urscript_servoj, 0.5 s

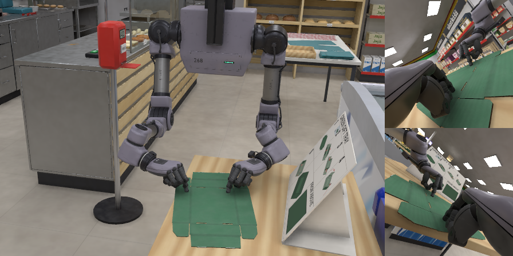R joints 15 -4 89 66 -79 -72, 523 -21 11, 17 57 -80, 22 77 60, 0, tips 21 44 81, 21 49 125, 5 44 74, -11 40 66, -27 38 60. L joints -8 1 114 52 -50 -51, 490 130 10, 47 -37 -80, -63 50 -60, 0, tips 21 -44 80, 21 -51 126, 5 -43 74, -11 -40 66, -27 -38 60. Torso joints 417. Base. Camera 1730 220 693, -92 -17 -35, -19 98 3
servoj([0.2591, -0.0719, 1.5571, 1.1453, -1.3765, -1.2586]) # right
rq_move(255) # right
set_thumb([0.021, 0.044, 0.081]) # right
set_index([0.021, 0.049, 0.125]) # right
set_middle([0.005, 0.044, 0.074]) # right
set_ring([-0.011, 0.040, 0.066]) # right
set_little([-0.027, 0.038, 0.060]) # right
servoj([-0.1421, 0.0168, 1.9911, 0.9102, -0.8678, -0.8942]) # left
rq_move(255) # left
set_thumb([0.021, -0.044, 0.080]) # left
set_index([0.021, -0.051, 0.126]) # left
set_middle([0.005, -0.043, 0.074]) # left
set_ring([-0.011, -0.040, 0.066]) # left
set_little([-0.027, -0.038, 0.060]) # left
set_torso([0.417])
set_base([0.000, 0.000, 0.0000])

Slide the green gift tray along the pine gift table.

servoj([0.1177, -0.0820, 1.7290, 1.1567, -1.5134, -1.2576]) # right
set_index([0.020, 0.039, 0.121]) # right
set_middle([0.005, 0.044, 0.075]) # right
servoj([-0.2887, 0.0288, 2.1093, 0.9024, -0.8364, -0.8853]) # left
set_thumb([0.021, -0.044, 0.081]) # left
set_index([0.020, -0.040, 0.122]) # left
set_middle([0.005, -0.043, 0.075]) # left
